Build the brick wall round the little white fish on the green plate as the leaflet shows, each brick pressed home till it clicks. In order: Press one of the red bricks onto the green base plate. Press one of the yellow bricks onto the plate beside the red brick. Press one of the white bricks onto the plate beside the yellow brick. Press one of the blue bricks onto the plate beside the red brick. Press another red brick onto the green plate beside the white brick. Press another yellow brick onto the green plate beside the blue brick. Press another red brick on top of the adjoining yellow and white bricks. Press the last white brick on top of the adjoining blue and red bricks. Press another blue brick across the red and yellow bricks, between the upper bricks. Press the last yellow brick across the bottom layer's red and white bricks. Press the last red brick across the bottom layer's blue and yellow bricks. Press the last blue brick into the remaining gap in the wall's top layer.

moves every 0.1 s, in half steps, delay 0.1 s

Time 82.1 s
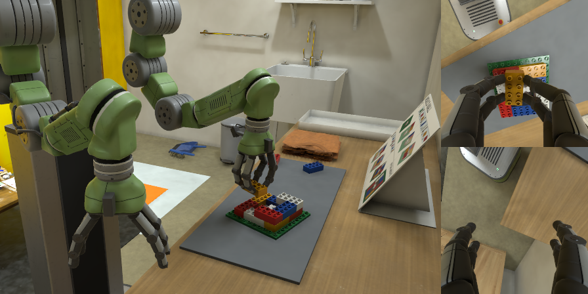C520 R455600393500600500600500502126t518426647i518574647m482574647r482426647e406561447 L519609481500600501576499565025t518520646i518479646m482479646r482520646e465575528

L488512482498484500500
L494508494
hold
Le494460508
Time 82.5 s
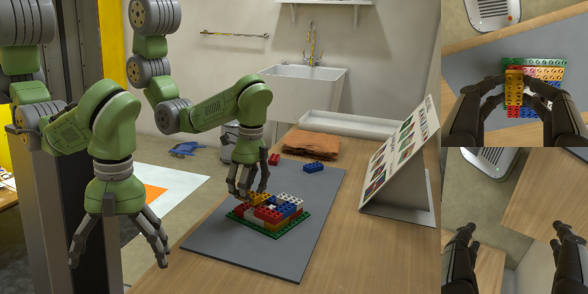C520 R455600393500600500600500502126t518426647i518574647m482574647r482426647e406561447 L515612475501600500567500574025t518520646i518479646m482479646r482520646e465577526

Le494460508
hold
L500500502
L500500502500500502500
L500502502
L498506504502498504500
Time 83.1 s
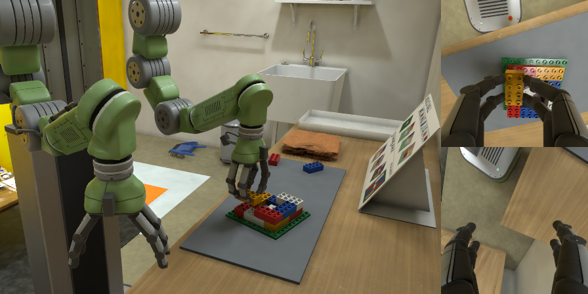C520 R455600393500600500600500502126t518426647i518574647m482574647r482426647e406561447 L515612475500600500567500574025t518520646i518479646m482479646r482520646e465577526

L498512502
L498516502
L500518500e500508502
L502518500e498504502
